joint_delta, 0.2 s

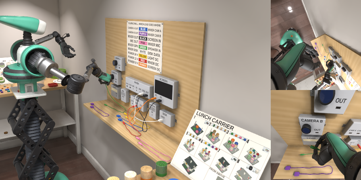R joints 49 55 -57 118 37 -61 90, 510 -116 208, 17 50 -85, 95 -31 1, 0, tips 17 36 106, 19 56 109, 6 45 62, -10 43 56, -22 42 51. L joints -21 83 44 120 117 -75 134, 406 253 408, 35 -91 -21, -10 -25 96, 20, tips 15 -29 124, 21 -64 125, 4 -65 125, -12 -65 122, -28 -67 109. Torso joints 389. Base. Camera -354 -1934 737, 51 82 -28, 85 -53 1

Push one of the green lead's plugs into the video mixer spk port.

R517556538541537447542501t504523485i505478483m500499501r500500500l501500500 L500501500500500499501501t500500500i500500500m500500500r500500500l500500500 B500500500
